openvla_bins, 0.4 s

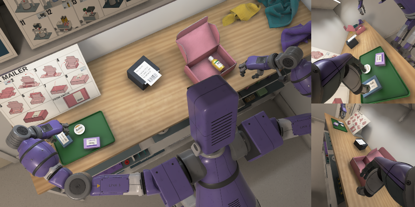R 415 -128 1338, -1 36 93, -93 -35 12, 31, tips 15 24 124, 23 70 125, 6 70 125, -10 40 67. L -415 143 1304, -1 36 93, -77 60 -24, 39, tips 15 -19 125, 24 -73 125, 6 -74 125, -10 -40 66. Base. Camera 1367, 1 -36 -93

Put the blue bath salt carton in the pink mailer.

128 128 128 128 128 128 82 128 128 128 128 128 128 128 128 128 128 128 128 127 122 140 128 127 126 165 128 137 128 128 118 128 128 119 128 128 128 128 128 128 128
